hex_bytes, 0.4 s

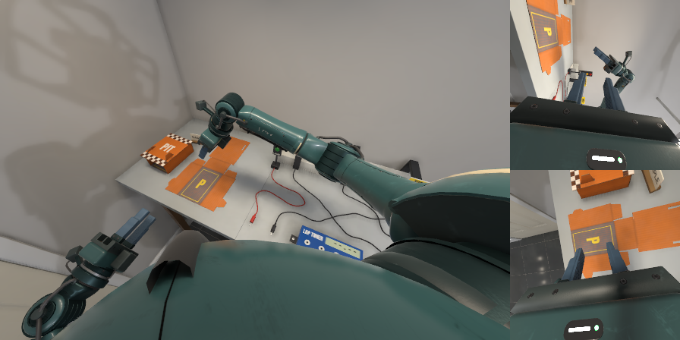R -169 404 439, -50 85 15, 39 7 92, 41. L -281 413 196, 42 0 91, 10 -99 -5, 33. Base. Camera 587, 0 75 66, 100 0 0

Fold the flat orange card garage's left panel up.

85E8148D971C7B085B9F98167A377E8058046E6B24800800800
